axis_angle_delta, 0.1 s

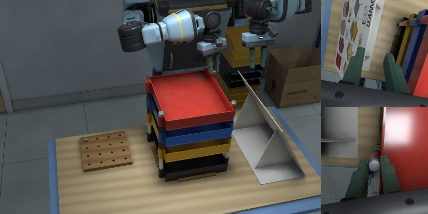R 401 -3 336, 25 7 -97, 26 -97 -1, 19. L 525 121 418, 26 1 -97, 0 -100 -1, 30. Base. Camera 1754 -544 1240, -78 18 -60, 23 97 0

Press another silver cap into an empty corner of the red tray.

right position: 0.0 0.0 -0.2; rotation: -0.70 -0.65 0.31 0.2; gripper: 0.0
left position: 0.0 0.0 0.0
base: 0.0 0.0 0.0
